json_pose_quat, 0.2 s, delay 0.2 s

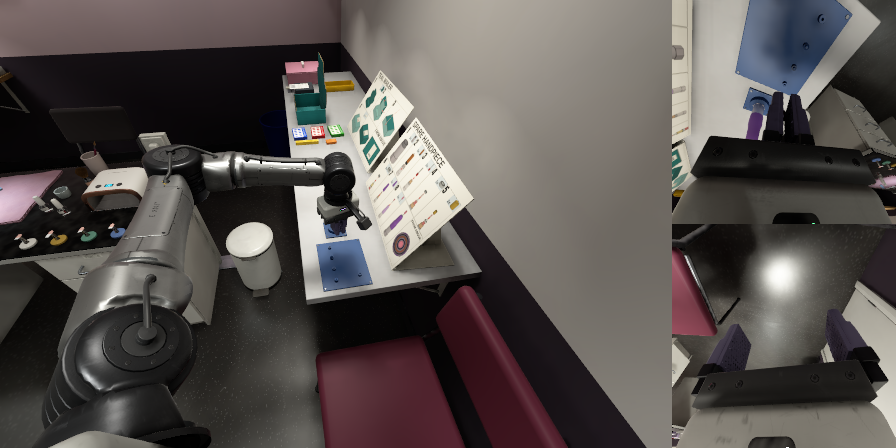R 443 -438 21, 0 0 -100, 0 -100 0, 94. L 411 522 135, -1 -1 -100, -100 -1 1, 7. Base. Head 65 46. Camera 194 73 663, 30 63 -72, 91 -43 0
{"right": {"position": [0.443, -0.438, 0.021], "rotation": [0.000, 1.000, 0.000, 0.000], "gripper": 0.094}, "left": {"position": [0.411, 0.522, 0.135], "rotation": [0.007, 0.711, -0.703, 0.003], "gripper": 0.007}, "base": [0.000, 0.000, 0.000], "head": [1.132, 0.803]}

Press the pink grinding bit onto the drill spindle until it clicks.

{"left": {"position": [0.441, 0.595, 0.180], "rotation": [0.010, 0.646, -0.763, 0.003], "gripper": 0.000}}
